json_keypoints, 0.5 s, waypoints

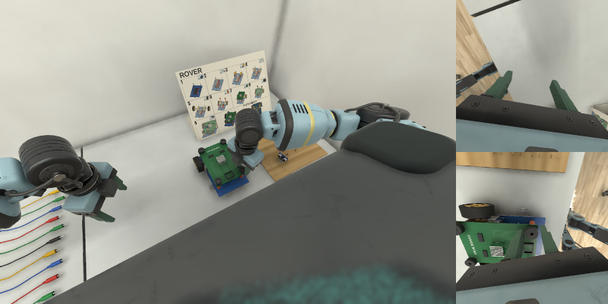R 397 -225 845, 0 0 -100, -96 -29 0, 33. L 432 163 911, 1 0 -100, 88 -47 1, 78. Base. Camera 143 -34 1370, 52 -27 -81, -46 -89 0
{"right": {"points": [396.5, -225.3, 965.4, 422.5, -217.8, 845.4, 371.3, -233.0, 845.3]}, "left": {"points": [431.3, 163.1, 1031.4, 475.3, 139.7, 911.8, 389.2, 186.2, 911.1]}, "base": [0.0, 0.0, 0.000]}

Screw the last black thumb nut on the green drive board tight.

{"right": {"points": [397.1, -224.7, 965.5, 401.3, -198.1, 845.5, 393.6, -250.9, 845.4]}, "left": {"points": [431.2, 163.0, 1031.2, 475.2, 139.7, 911.6, 389.1, 186.1, 910.9]}, "base": [0.0, 0.1, 0.000]}
